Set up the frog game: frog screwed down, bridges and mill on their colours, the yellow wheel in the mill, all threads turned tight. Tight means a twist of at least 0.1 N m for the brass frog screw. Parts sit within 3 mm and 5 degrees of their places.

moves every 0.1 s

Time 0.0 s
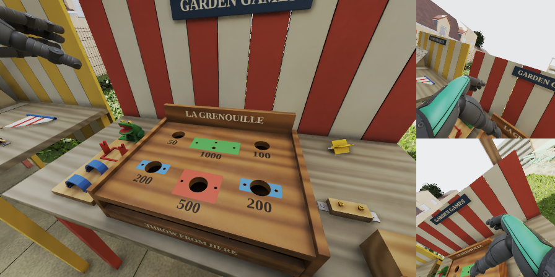C535 R576496296423530556559501581096t515488623i521606624m504606625r487607622l472604602e619559217 L439501327560543568559534426096t515512623i521394624m504394625r487393622l472396602e386564260 E510517

hold
R500497499 L500497499
R500491498e501490492 L500491498e502494500
R500484497501500500500e501481487 L499484497501500500500e505489499
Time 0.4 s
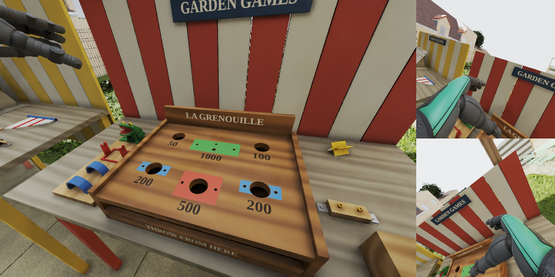C534 R576496296423530556559501581096t515488623i521606624m504606625r487607622l472604602e619559217 L439500327560543568558534427096t515512623i521394624m504394625r487393622l472396602e386565262 E510517

R500478496e500475485 L499478496e506484497
R499476497e501471486 L500476498e505479497
R500472499e502465486 L500472500e504474498
R500476501e500470488 L500475500500500500500e504477497
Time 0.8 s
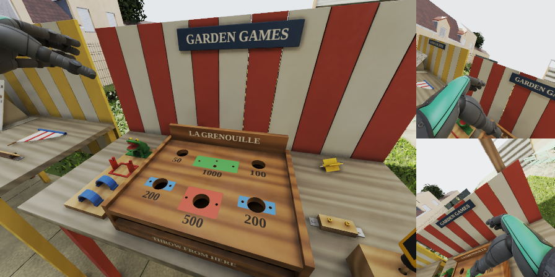C530 R577497301423530556559500581096t515488623i521606624m504606625r487607622l472604602e621559217 L440502333560542568558535427096t515512623i521394624m504394625r487393622l472396602e389568268 E510517

R500480500e499475490 L500479500e505481495
R500479500e499475490 L500479500e504480495
R500478500e500473490 L501479500e504479496
R500480500e499476491 L500480500e505482495
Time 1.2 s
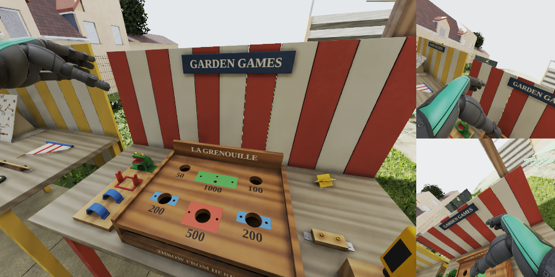C527 R578500306423530556559500581096t515488623i521606624m504606625r487607622l472604602e622559218 L441505339560542568558535426096t515512623i521394624m504394625r487393622l472396602e392571272 E510517

R500480501e499475490 L500480501e505481496
R500479501e500474490 L500479501e505480496
R500481501e499475491 L500480500e505481496
R501480500e500475491 L501480500e505481496
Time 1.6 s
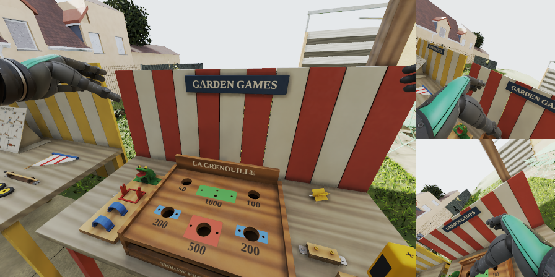C525 R579503312423530557559500581096t515488623i521606624m504606625r487607622l472604602e622560219 L442508344560542568558535426096t515512623i521394624m504394625r487393622l472396602e395575275 E510517

R500480501e500474491 L501480501e505481497
R500481501e500474491 L500481501e506482497
R501481501e500473491 L500481501e506482498
R501483501e500474491 L500483501499500500500e507483498
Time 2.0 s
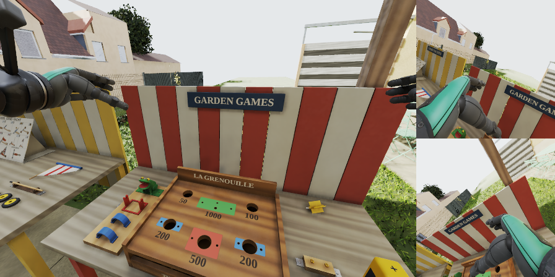C522 R581506317423530557559500581096t515488623i521606624m504606625r487607622l472604602e623559219 L443510349561542567558535426096t515512623i521394624m504394625r487393622l472396602e399578279 E510517

R500487501e499479492 L500488502e508487496
R500493501499500500500e500486493 L500494502e508495497
R500499502e500493496 Le506500500
hold
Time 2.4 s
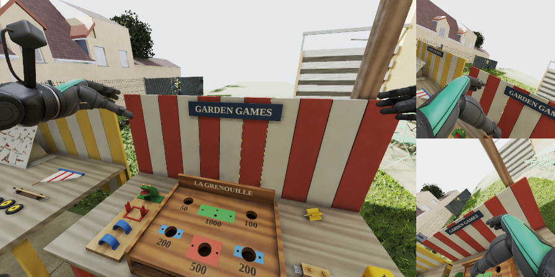C521 R581509319423530556559501581096t515488623i521606624m504606625r487607622l472604602e623559218 L444514352561543567558534426096t515512623i521394624m504394625r487393622l472396602e402580280 E510517

hold
R500498499
hold
B501501496
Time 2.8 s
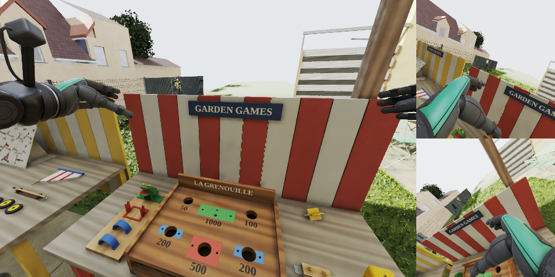C521 R581509319423530556559501581096t515488623i521606624m504606625r487607622l472604602e623558218 L444514352561543567558534426096t515512623i521394624m504394625r487393622l472396602e402580280 E510517

B505505483
B510511466
B513514456
B512513458
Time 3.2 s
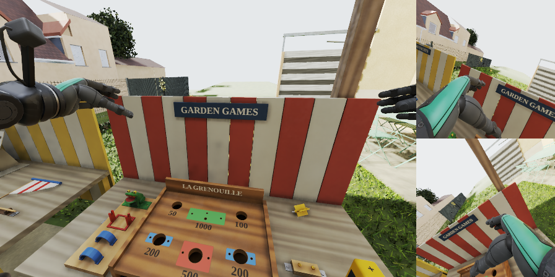C521 R581509319423530556559501581096t515488623i521606624m504606625r487607622l472604602e624558219 L444514352561543567558534426096t515512623i521394624m504394625r487393622l472396602e402580277 E510517

B509509472
hold
hold
hold
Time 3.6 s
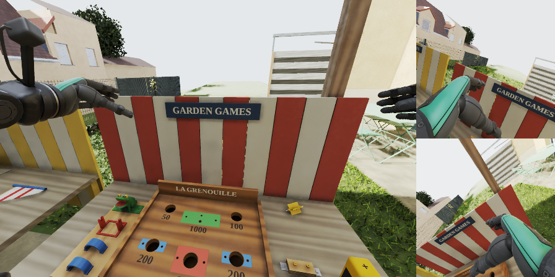C521 R581509319423530556559501581096t515488623i521606624m504606625r487607622l472604602e623558218 L444514352561543567558534426096t515512623i521394624m504394625r487393622l472396602e402580280 E510517

hold
hold
hold
hold
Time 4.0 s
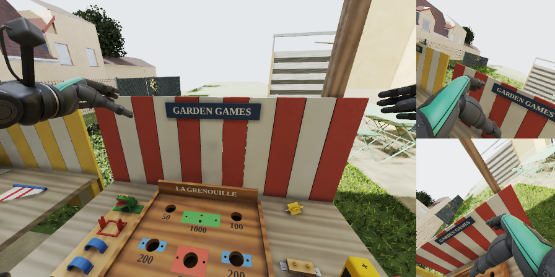C521 R581509319423530556559501581096t515488623i521606624m504606625r487607622l472604602e623558218 L444514352561543567558534426096t515512623i521394624m504394625r487393622l472396602e402580279 E510517

hold
hold
hold
E500506
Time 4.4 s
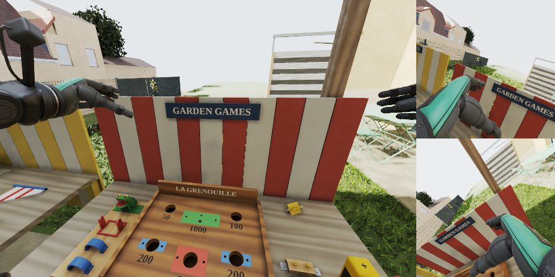C521 R581509319423530556559501581096t515488623i521606624m504606625r487607622l472604602e623558218 L444514352561543567558534426096t515512623i521394624m504394625r487393622l472396602e402580280 E510517

E498527
E496557
E494584
E493594
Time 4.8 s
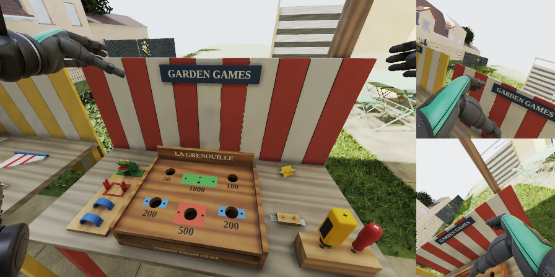C535 R579503323422530555558501582096t515488623i521606624m504606625r487607622l472604602e624552223 L442508353559543568559534427096t515512623i521394624m504394625r487393622l472396602e401574280 E509531

E494582
E496553
hold
hold
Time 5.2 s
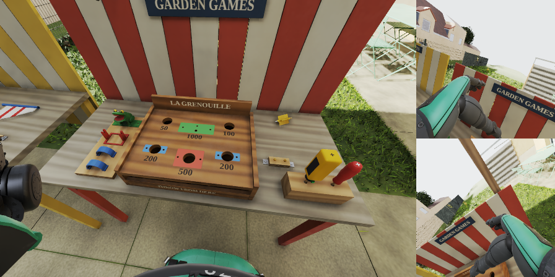C549 R577498327421530553556501583096t515488623i521606624m504606625r487607622l472604602e624547228 L439503355558543569561534428096t515512623i521394624m504394625r487393622l472396602e400569281 E508544

hold
hold
L500500500
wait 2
R498500500500499502500
R495499499499498505500
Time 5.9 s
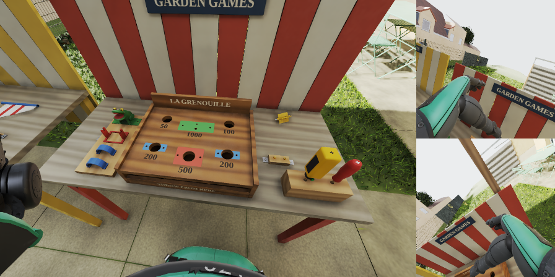C549 R577498328420529553556501583096t515488623i521606624m504606625r487607622l472604602e624548229 L439503355558543569561534428096t515512623i521394624m504394625r487393622l472396602e400569281 E508545

R490497499498496509500e500500500
R485495498498494514500e500500500
R481493497497492519500e499502502
R478491496495490524500e499504502
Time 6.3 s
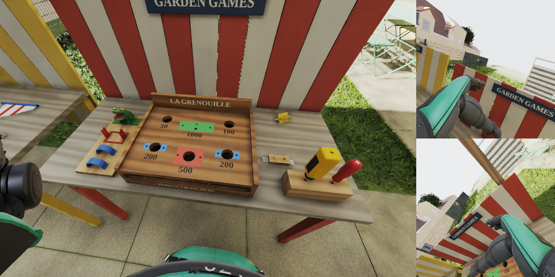C549 R571496326412514545547515587096t515488623i521606624m504606625r487607622l472604602e623548229 L439503355558543569561534428096t515512623i521394624m504394625r487393622l472396602e400569281 E508545

R477487495493488529500e499504502
R478485493491487534500e498505503
R480482493488486538500e498506503
R483480493484484542500e498506504
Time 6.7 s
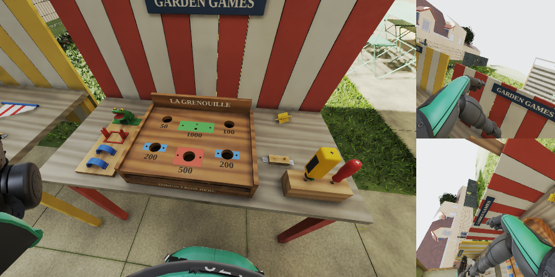C549 R561488323408473528515543589096t515488623i521606624m504606625r487607622l472604602e623550230 L439503355558543569561534428096t515512623i521394624m504394625r487393622l472396602e400569281 E508545

R488478495481483545500e498506504
R495477498478482548500e497507505
R502478502475481551500e497508505
R509483507471480552500e497507504
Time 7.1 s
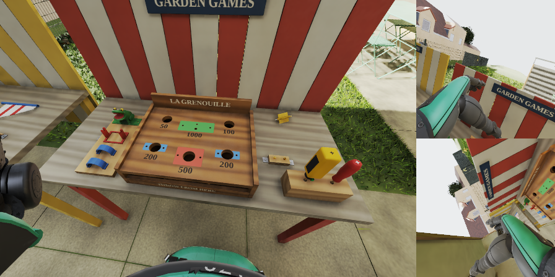C549 R559476322440424524454558567096t515488623i521606624m504606625r487607622l472604602e622552232 L439503355558543569561534428096t515512623i521394624m504394625r487393622l472396602e400569281 E508545

R515489514468478553500e496508505
R519496521465478555500e496508506
R520507527463477555500e496509505
R519518531461477555500
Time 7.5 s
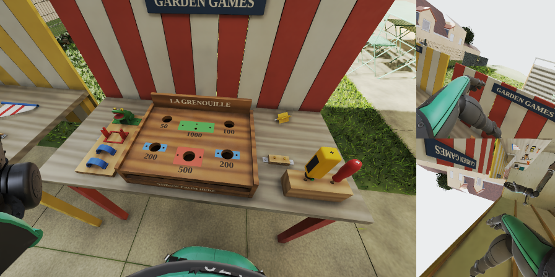C549 R569474332495418557404519519096t515488623i521606624m504606625r487607622l472604602e620555234 L439503355558543569561534428096t515512623i521394624m504394625r487393622l472396602e400569281 E508545

R517527534460478555500
R512539535459479554500
R506548534458480552500
R500555530458482549500
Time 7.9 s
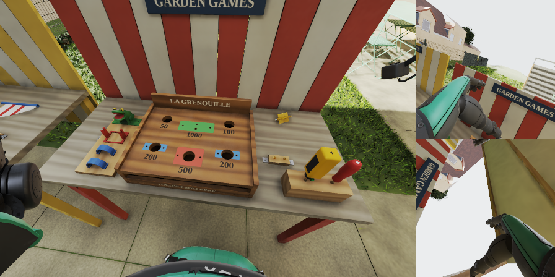C549 R575492349516475596417445500096t515488623i521606624m504606625r487607622l472604602e619558236 L439503355558543569561534428096t515512623i521394624m504394625r487393622l472396602e400569281 E508545

R493559525459484547500e497506504
R487562519459486544500e495509505
R484564513460488539500
R482562506461491534500
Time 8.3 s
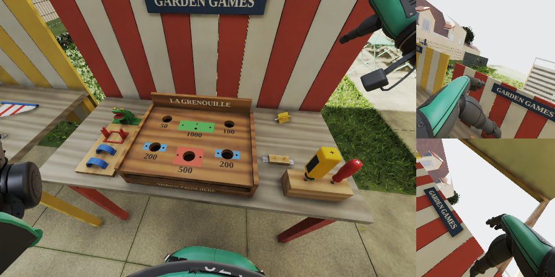C549 R570521357490539592463413533096t515488623i521606624m504606625r487607622l472604602e617561237 L439503355558543569561534428096t515512623i521394624m504394625r487393622l472396602e400569281 E508545

R483561501462493529500
R484558496465495523500e498503501
R487554492468496517500e498504500
R488549489472496513500e498503500
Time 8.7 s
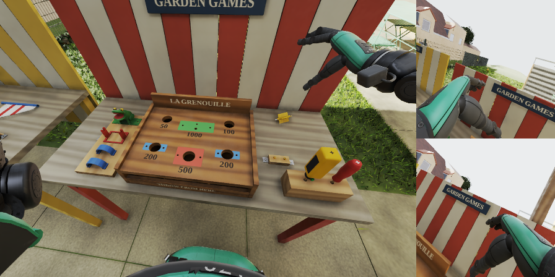C549 R562548355462571559489433573096t515488623i521606624m504606625r487607622l472604602e616562238 L439503355558543569561534428096t515512623i521394624m504394625r487393622l472396602e400569281 E508545

R491542488476496509500
R493535488479496506500
R495527489484497505500
R496519491489498503500
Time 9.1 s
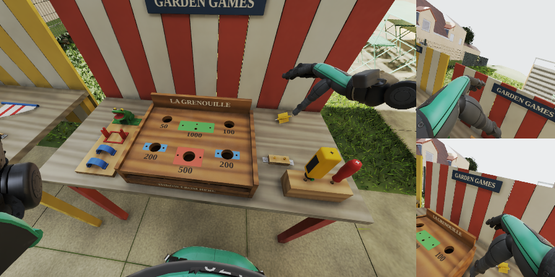C549 R558565349451581533490457590096t515488623i521606624m504606625r487607622l472604602e616563238 L439503355558543569561534428096t515512623i521394624m504394625r487393622l472396602e400569281 E508545

R497511494493499502500
R499504497
hold
hold
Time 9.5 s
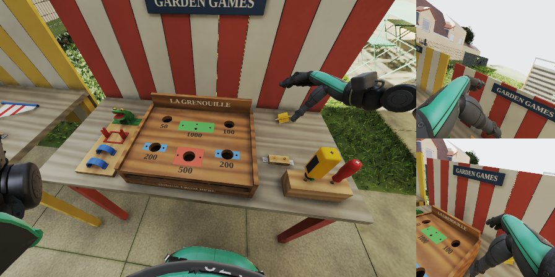C549 R557568347449582528490463592096t515488623i521606624m504606625r487607622l472604602e616563237 L439503355558543569561534428096t515512623i521394624m504394625r487393622l472396602e400569281 E508545

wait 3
Ri499500500m500490500r500497501
Ri497500500m500466493r500476499l501488505
Ri495500500m501445471r501442481l504457504
Ri495500500m502450457r502439455l507437481
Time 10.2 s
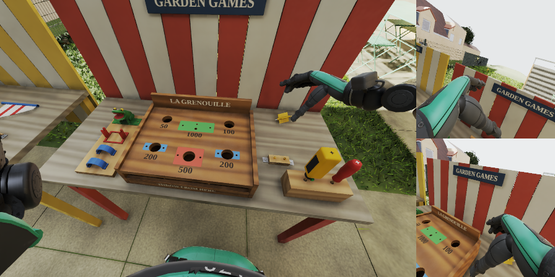C549 R557568347449582528490463592086t515488623i518606624m504572617r487579620l473589608e616563237 L439503355558543569561534428096t515512623i521394624m504394625r487393622l472396602e400569281 E508545

Rm502471461r503460449l506449456
Rm501491479l503476456
Rm501498492l501498474
Rm500500494l500500494
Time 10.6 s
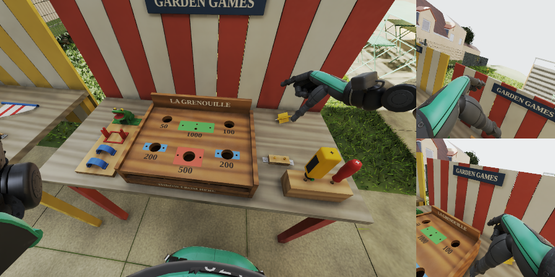C549 R557568347449582528490463592072t515488623i515605624m506544579r490539570l479538563e616563237 L439503355558543569561534428096t515512623i521394624m504394625r487393622l472396602e400569281 E508545

Rr500501496l500501497
Rr500500498l500500498
Rr500500498 Lt500499500i500501500m500501500r500501500l500501500
Rr500500499 L497507504499497499500t500494501i500506501m500507500r500507500l500505503
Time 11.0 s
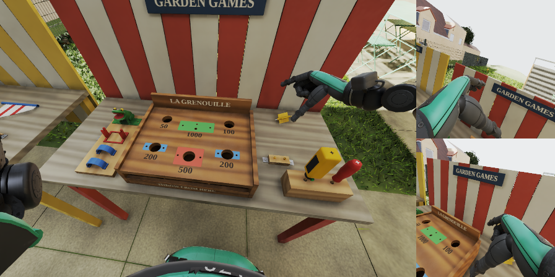C549 R557568347449582528490463592072t515488623i515605624m506544574r490540567l479539560e616563237 L439503355558543569561534428096t515512623i521395624m504394625r487393622l472396602e400569281 E508545

L492517509497494498500t500495501m500501500
L488529515495490497500t500483503i500510502m500507500r500508500l500506503
L484537521493487497500t500495500i500503500m500503500r500502500l500499499
L482542524492485496500i500503500m500505500r500503500l500501501
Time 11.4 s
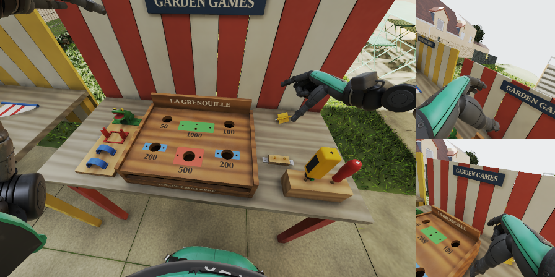C549 R557568347449582528490463592072t515488623i515605624m506544574r490540566l479539560e616563237 L434514361550546574571527435082t515499626i521404626m504401625r488402622l472402605e402574277 E508545

L481543524492484496500t500498500i500501500l500501501
L481544522492484496500t500502500i500500499m500503500l501504502
L481545520493484496500l500502501e506510493
L481546518493485496500i500499500e505510492
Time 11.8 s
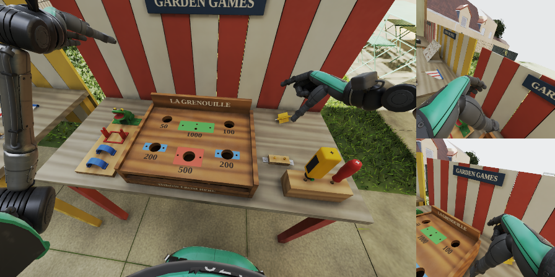C549 R557568347449582528490463592072t515488623i515605624m506544574r490540566l479539560e616563237 L425534371535552578586516452082t515501625i521405625m504404625r488403622l473405607e404580274 E508545

L480547516493486496500e506510492
L480547513494489497500l500498499e505511488
L479548511496492498500i500501500e503512484
L478549508497493498500e503512481
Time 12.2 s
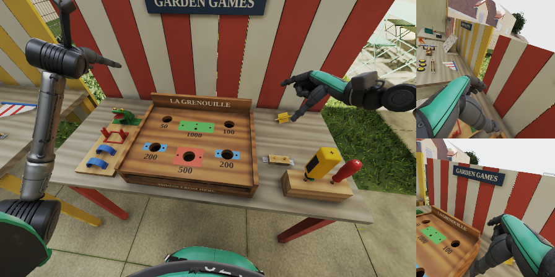C549 R557568347449582528490463592072t515488623i515605624m506544574r490540566l479539560e616563237 L416555377524557579593508465083t515502625i521404626m504404625r488403622l473405607e406584268 E508545

L479550505497493498500e503512481
L479549503497493498500e503510482
L479550502497493499500
L479549502497493499500
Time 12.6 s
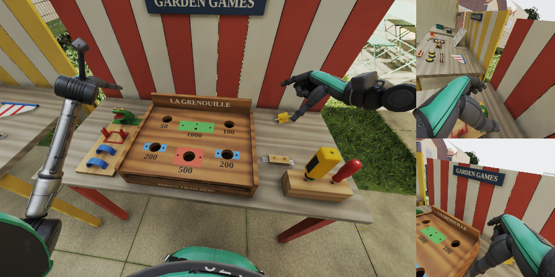C549 R557568347449582528490463592072t515488623i515605624m506544574r490540566l479539560e616563237 L406577378518560578597504475083t515502625i521404625m504404625r488403622l473405607e408589261 E508545

L479549502497494498500
L479548502497494498500e504505492
L480546502497494499500e503503495
L484536502497495499500e504503498
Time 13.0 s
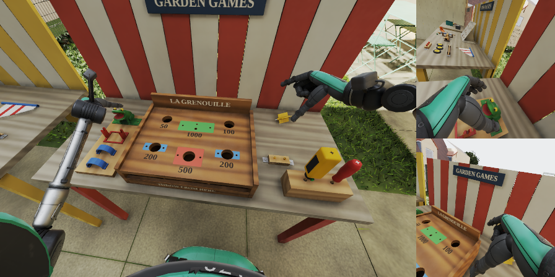C549 R557568347449582528490463592072t515488623i515605624m506544574r490540566l479539560e616563237 L397598379512563577599501483083t515502625i521404625m504404625r488403622l473405607e410592257 E508545

L490525501498496499500e504502500
L495513500
L498504500
hold
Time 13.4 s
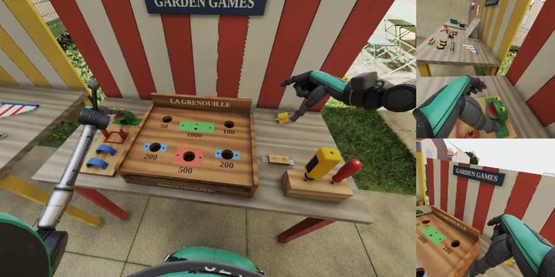C549 R557568347449582528490463592072t515488623i515605624m506544574r490540566l479539560e616563237 L393605379510564576599500487083t515502625i521404625m504404625r488403622l473405607e411592257 E508545

hold
hold
hold
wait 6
L499510507
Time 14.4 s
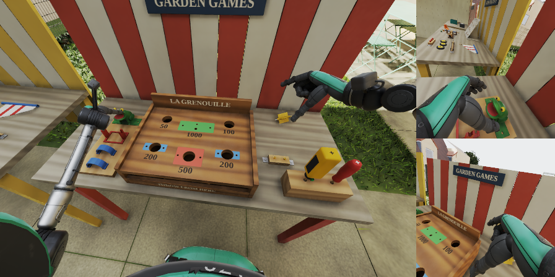C549 R557568347449582528490463592072t515488623i515605624m506544574r490540566l479539560e616563237 L393605380510564576599500487083t515502625i521404625m504404625r488403622l473405607e411592257 E508545

L498519515
L498524521500501500500
L499525523
L501523523
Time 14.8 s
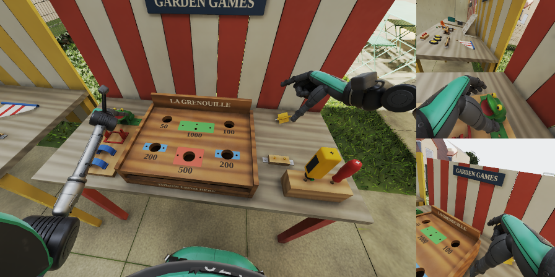C549 R557568347449582528490463592072t515488623i515605624m506544574r490540566l479539560e616563237 L393616389511564576599500486083t515502625i521404625m504404625r488403622l473405607e414592263 E508545

L503519523
L504516521
L503512517
L502507510
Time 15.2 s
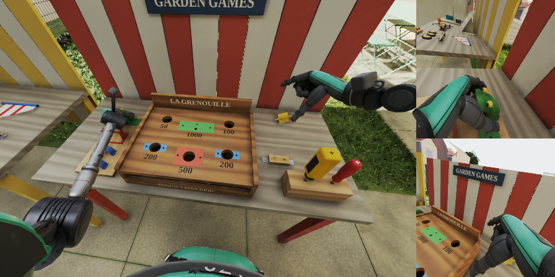C549 R557568347449582528490463592072t515488623i515605624m506544574r490540566l479539560e616563237 L394622397511564576599500486083t515502625i521404625m504404625r488403622l473405607e419589272 E508545

L501502503
hold
Lt500499500i500503500m500503500r500503500l500503501
Lt500493500i500508500m500508500r500509500l500508502
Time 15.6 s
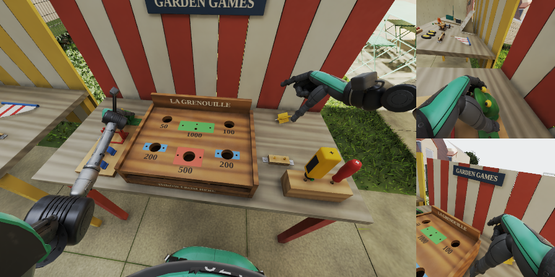C549 R557568347449582528490463592072t515488623i515605624m506544574r490540566l479539560e616563237 L394623397511564576599500486081t515502625i521406625m504405625r488405621l473408608e420589273 E508545

Lt500490500i500512500m500512500r500512500l500513502
Lt500490500i500512500m500512500r500512500l499511500
Lt500491500i500512500m500512500r500512500
Lt500491500i500512500m500512500r500512500l499508499
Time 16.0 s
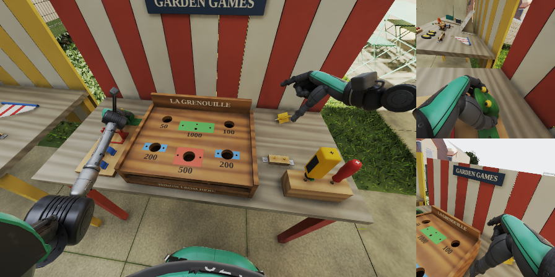C549 R557568347449582528490463592072t515488623i515605624m506544574r490540566l479539560e616563237 L394623397511564576599500486054t515490625i521421626m504420625r488420622l472421609e420589273 E508545

Lt500491500i500512500m500512500r500512500l500511500
Lt500491500i500499500m500502500r500512500l500506500
Lt500494499i500504499m500501499r500501500
Lt501475495i500512497m500505498r500503499
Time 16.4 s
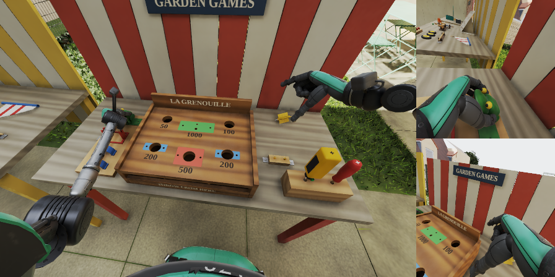C549 R557568347449582528490463592072t515488623i515605624m506544574r490540566l479539560e616563237 L394623397511564576599500486047t515486625i521425625m504424625r487425622l472429609e420589273 E508545

Lt503459487i499522494m500511496r501507498
Lt504456484i499524493m500513496r501507498
Lt504454483i499528492m500517496l500501500
Ll500503500
hold
Lm501516495
hold
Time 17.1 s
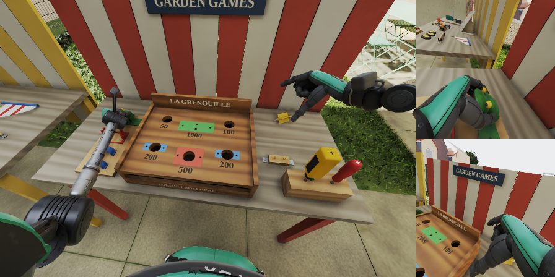C549 R557568347449582528490463592072t515488623i515605624m506544574r490540566l479539560e616563237 L394623397511564576599500486044t515484625i521426625m504425626r488425622l472431609e420589273 E508545

hold
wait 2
R500510500t500502501i500494502 L500491500
R500521500t500507502i500487502 L500481499e493499498
R500529500500499500500t500512501i500484498 L501470495e490500494
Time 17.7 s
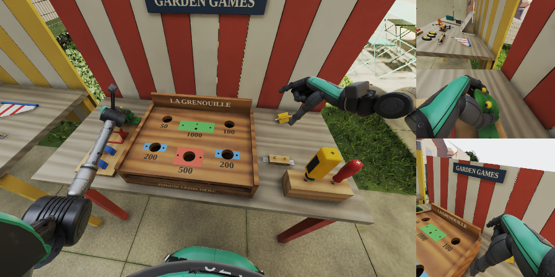C549 R557574347449582527490463592063t515491624i515596626m506544574r490540566l479539560e616564236 L394618396511565576599500486044t515484625i521426625m504425626r488425622l472431609e419589272 E508545

R501533498t500513501i500488496 L503464488
R501528498500500499500t500510500i500491489 L504459481
R500520498i501489484 L506455476
R500510499500500500500i501489487 L510454474
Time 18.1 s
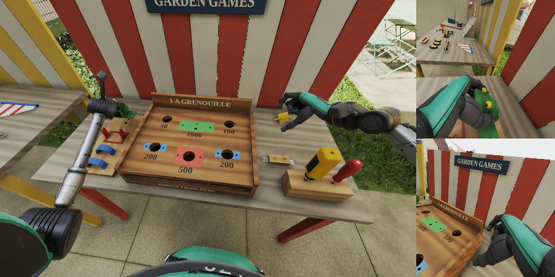C549 R557584347450582527489463592042t515504626i516579612m506544574r490540566l479539560e615567234 L396602389510564576599500486044t514484625i521426625m504425626r488425622l472431609e415590267 E508545

Rt500500497i501490492 L516456474e493502488
Rt500504493i500497498 L528464477e499503492
Rt501510486i501495500 L539474481e508505496
Rt501511483 L547486485e516507499
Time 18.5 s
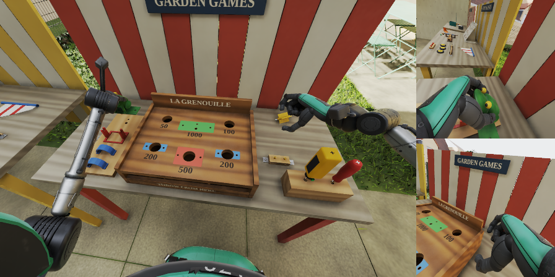C549 R557585347450582527489463592031t516512616i517572608m506544574r490540566l479539560e615567234 L410589380510564576599500486044t515484625i521426625m504425626r488425622l472431609e415592263 E508545

Rt500510487 L551492489t506454483r500507499e519507501
Rt501509494 L552496491e522507503
Rt499501500i500497499 L552496491e523506504
Rt500508499i501489496m500500497r500501498l500501498 L552497490e523505505
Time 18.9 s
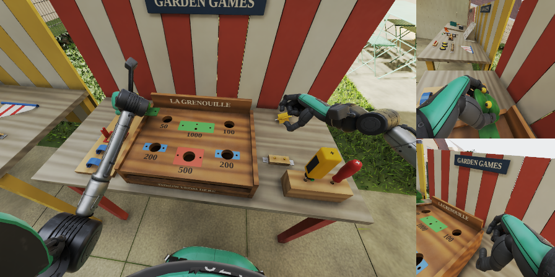C549 R557585347450582527489463592021t516520607i517569607m506544574r490540566l479539560e615567234 L432589376510564576599500486044t515484625i521426625m504426626r487426622l472431609e424595264 E508545

Rt500502500i499500500m500499500r500501500l501500500 L552497490e524504505
Rt501503499m500500501 L552497491e525503506
Rt501500500i499506502m500500502r500500501l500500501 L552497491e519500509
L552498491e512496513
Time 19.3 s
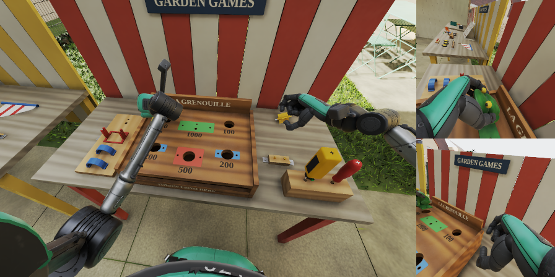C549 R557585347450582527489463592018t517523606i517570608m506543574r490541566l479539560e614567234 L454589372510564576599500486044t516484625i521426625m504426626r487426622l472431609e434596267 E508545

L550498490e508493517
L547500490500501500500e513495514
L543502490e520498507
L538507490e522500502
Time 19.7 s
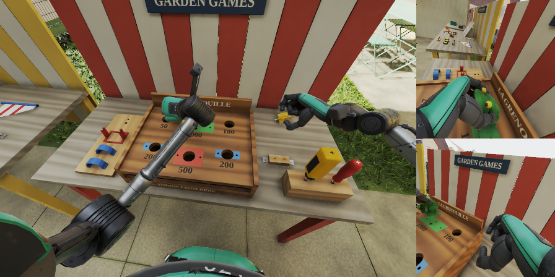C549 R557585347450582527489463592018t517524607i517570608m506543574r490541566l479539560e615567234 L474590368510564576599501486044t516484625i521426625m504426626r487426622l472431609e440594272 E508545

L532510490e518501498
R500500499 L525511491e514501497
L518509493
L509505495
